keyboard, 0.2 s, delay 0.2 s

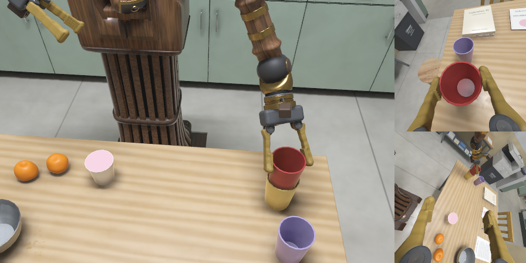R -278 422 694, 73 64 -25, 2 -38 -92, 100. L 199 628 490, 15 68 -72, -98 0 -20, 76. Camera 785, 0 73 68, 100 0 0

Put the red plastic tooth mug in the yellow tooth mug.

L> z24
